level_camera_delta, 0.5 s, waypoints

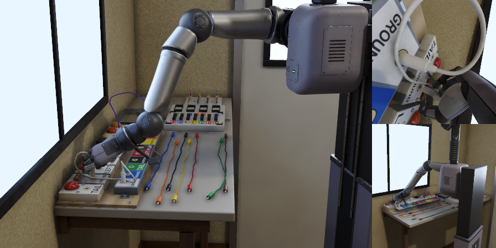R -250 495 1274, -57 66 49, -65 0 -76, 10, tips 14 23 91, 14 56 91, 6 36 62, -8 34 56. Base. Camera 543, 0 28 96, 100 0 0

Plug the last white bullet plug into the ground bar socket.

R500500500500500500493t500505500i500493500m500500500r500501501 B500501500
